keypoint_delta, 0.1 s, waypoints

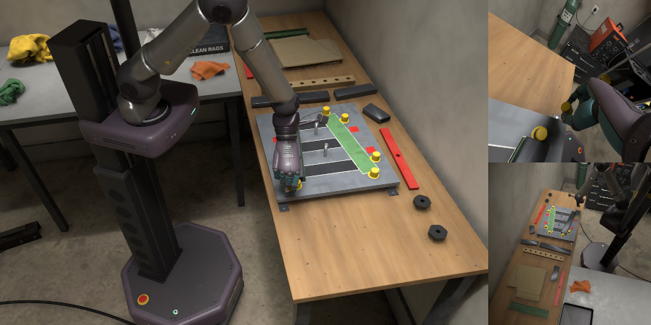R 95 852 778, 3 100 -1, -4 -1 -100, 10, tips 15 30 124, 15 64 125, 7 45 63, -10 42 56, -22 42 51. Base. Camera 1804, -4 70 72, 100 6 0

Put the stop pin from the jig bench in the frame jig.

R446505553581484489582484508t501516495i502485495m500500500r500499501l500500500 B500500500
